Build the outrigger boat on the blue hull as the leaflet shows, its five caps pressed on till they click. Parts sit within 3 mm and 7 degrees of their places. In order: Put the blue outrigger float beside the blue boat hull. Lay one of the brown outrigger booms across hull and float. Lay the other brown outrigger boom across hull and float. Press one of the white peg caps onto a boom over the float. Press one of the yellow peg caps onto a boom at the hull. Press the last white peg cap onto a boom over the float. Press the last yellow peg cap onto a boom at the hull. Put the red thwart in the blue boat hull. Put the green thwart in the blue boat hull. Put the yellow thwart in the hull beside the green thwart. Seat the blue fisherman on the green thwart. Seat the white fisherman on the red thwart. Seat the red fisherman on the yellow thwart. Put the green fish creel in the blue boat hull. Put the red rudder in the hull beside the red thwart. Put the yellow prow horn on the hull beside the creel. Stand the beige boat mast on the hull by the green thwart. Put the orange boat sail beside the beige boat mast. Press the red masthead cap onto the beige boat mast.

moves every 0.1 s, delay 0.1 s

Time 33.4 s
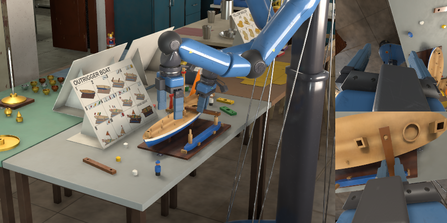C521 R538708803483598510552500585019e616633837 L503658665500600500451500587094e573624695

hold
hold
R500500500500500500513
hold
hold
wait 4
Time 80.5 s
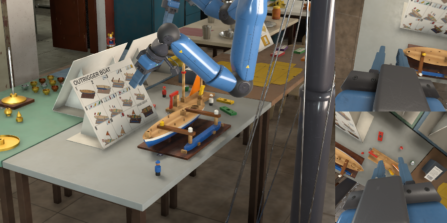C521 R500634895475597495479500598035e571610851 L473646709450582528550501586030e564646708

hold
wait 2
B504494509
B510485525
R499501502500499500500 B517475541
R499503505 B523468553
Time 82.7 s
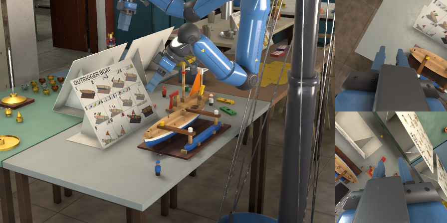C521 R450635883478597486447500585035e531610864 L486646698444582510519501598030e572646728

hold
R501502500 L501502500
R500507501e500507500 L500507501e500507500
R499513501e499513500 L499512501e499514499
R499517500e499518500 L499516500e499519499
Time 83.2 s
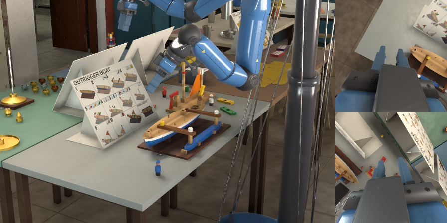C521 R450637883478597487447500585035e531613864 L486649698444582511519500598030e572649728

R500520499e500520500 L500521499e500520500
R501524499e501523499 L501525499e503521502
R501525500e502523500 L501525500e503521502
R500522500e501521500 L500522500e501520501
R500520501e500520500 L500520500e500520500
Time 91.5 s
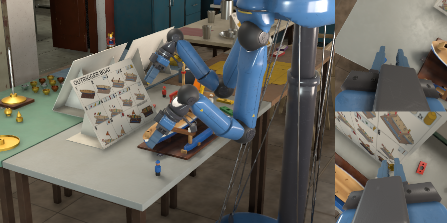C521 R480687838450585486471499596017e566693841 L486699698444582510519501598030e572698727

R501504500500500498500
R500500500
hold
hold
hold
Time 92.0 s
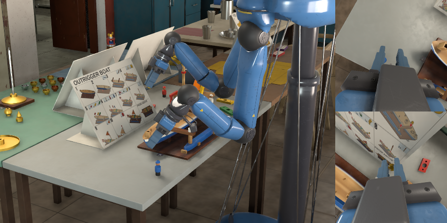C521 R480689838453587486471500596017e566693841 L486699698444582510519500598030e572698727

R500498500 L500498500
R500493500e501494500 L500493500e500494500
R500486500e501486500 L500487500e501486501
R501481500e501481500 L501481500e501481500
R501476500e499479500 L501476500e498480499
R500475500e497478500 L500474500e497479498
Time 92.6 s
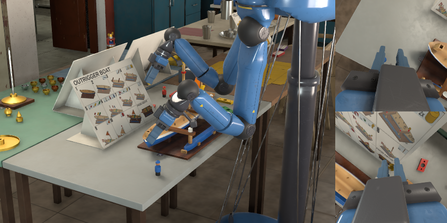C521 R480682838452587486471500596017e565685841 L486692698444582511519500598030e572691727

R500476500e498479500 L500476500e498479499
R500479500e500480500 L500479500e500480500
R500480500e501480500 L500480500e500480500
R500480500e501480500 L500480500e501480500
R501479500e501480500 L500479500e500480500
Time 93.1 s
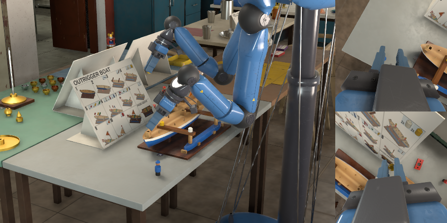C521 R480669838452587486471500596017e565673841 L486679697444582510519500598030e571679727

R501480500e501480500 L500480500e501480500
R500481500e501480500 L500481500e501480501
R500481500e501480500 L501481500e501480501
R500480500e501480500 L501480500e500480500
R500482500e502481500 L500482500e501480501
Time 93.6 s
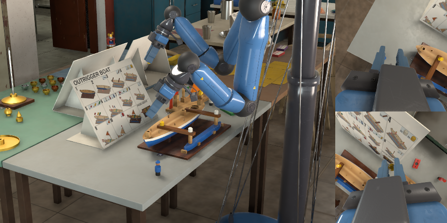C521 R480658838452587486471500596017e565662841 L486668697444582511519500598030e571668727

R500487500e505483500 L500487500e503482502
hold
hold
hold
hold
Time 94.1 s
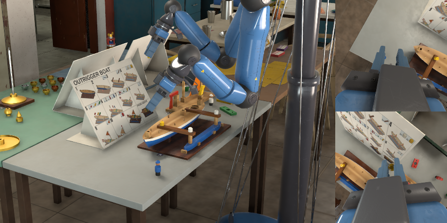C521 R480654838452587486471500596017e566658841 L486664697444582511519500598030e572663728

hold
hold
B501506492
B504518477
B507532460
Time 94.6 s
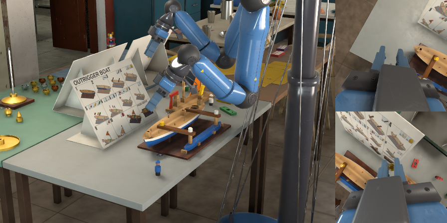C521 R481654839452587486473500596017e567658839 L484663699444582511521501598030e569663725

B509542448
B511548440
B512550436
B512548438
B510542445
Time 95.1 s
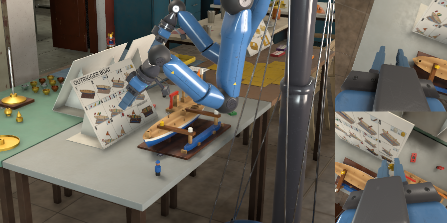C521 R484654841450587498495500600017e569658823 L457664703448582524541500591030e546663712

L501498504 B508532457
B505521472
hold
R503499502
hold
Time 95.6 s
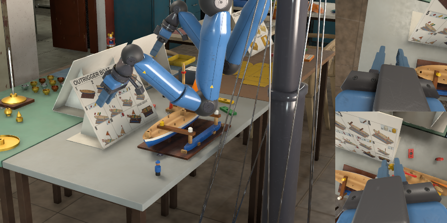C521 R485654844451587503506500600017e568658817 L443664710451582529551500586030e535663709

hold
hold
hold
R506507493500502500500
R515515487500504500500
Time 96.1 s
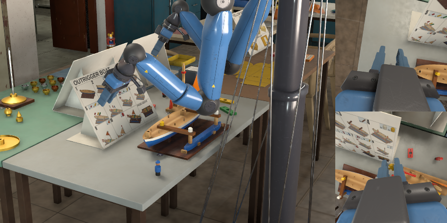C521 R487654844450587503506500600017e570658817 L444664710451582529551500586030e536663709

R524522481500507500500
R529527476500510500500
R531530473500511500500
R531531473500512500500
R531532472500512500500
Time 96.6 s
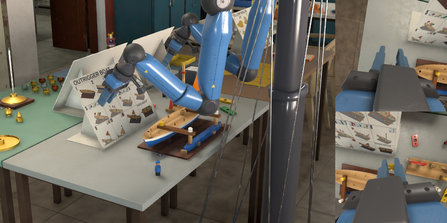C521 R501669832452587512523500597017e595664805 L445664710451582529551501586030e536663709

R532533472500512500500
R533533473500512500500
R532532474500512500500
R528532477499510500500
R522531481499508500500
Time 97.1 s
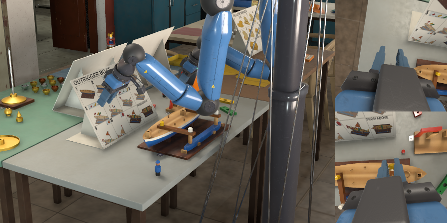C521 R518687816456587523545499589017e622661805 L445664710451582529551501586030e536663709

R513527488499505500500
R505522495500502500500
R501513499
R500504500
hold
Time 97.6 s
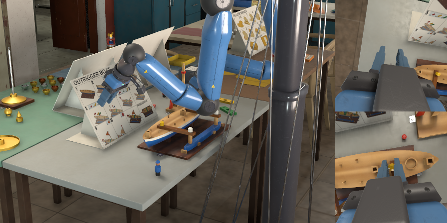C521 R523698812457587526551500586017e627659807 L444664710451582529551501586030e536663709

hold
hold
R502505500
R503510501
R502510501500501501500
R501508501
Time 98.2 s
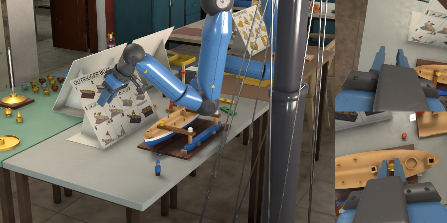C521 R524701812457587526551500586017e628659807 L445664710451582529551500586030e536663709

R500507500
R500505500
R500502500
hold
hold
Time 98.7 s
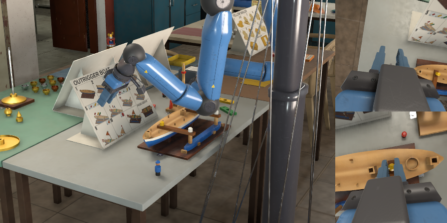C521 R524704812457586526551500586017e628659807 L445664710451582529551501586030e536663709

R500504500
R499507501
hold
hold
hold
R500501500
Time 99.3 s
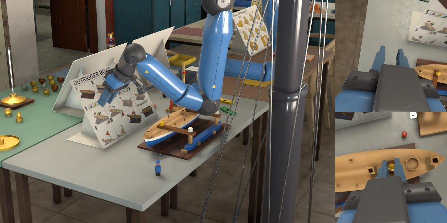C521 R524704812456586526552500586017e628659807 L445664710451582529551501586030e536663709

R500498500
R500497500
hold
R500497500500500500500
hold
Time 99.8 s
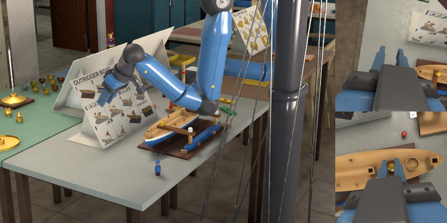C521 R524704812457587526551500586017e628659807 L444664710451582529551500586030e536664709

hold
R500498499
R500499499500500501513
R500500500
R500500500500500500500
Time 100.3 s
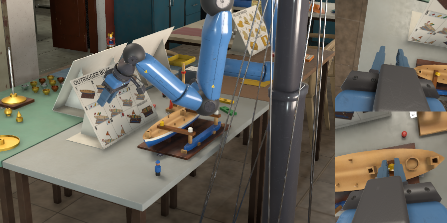C521 R524704812457586525551501586019e628659807 L445664710451582529551501586030e536663709

hold
hold
hold
R501500500
hold
hold
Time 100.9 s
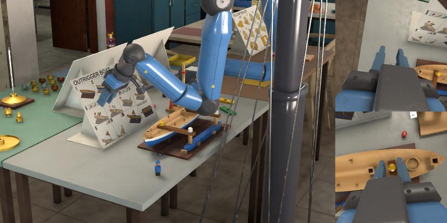C521 R524704812457587526551500586030e628659807 L445664710451582529551501586030e536663709

R500489500500500500518
R498478503500499499500
R488478515498497497500
R478484527497496494500
R471492535497495492500
